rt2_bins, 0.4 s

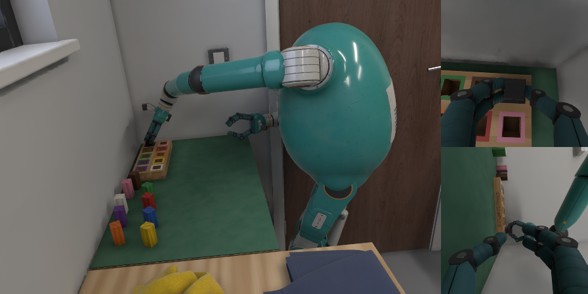R 367 -29 887, 75 66 2, -2 -1 100, 23, tips 0 -20 146, 12 19 147, -12 20 147. L 694 82 866, 49 23 -84, 44 -90 1, 23, tips 0 20 145, 12 -20 146, -12 -20 147. Base. Camera -184 1209 1415, 40 -82 -41, -91 -40 -10

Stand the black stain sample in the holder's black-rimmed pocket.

0 128 128 128 128 128 128 209 128 128 128 128 128 128 128 128 128 128 128 128 128 128 128 202 128 140 132 128 119 131 128 117 131 128 128 128
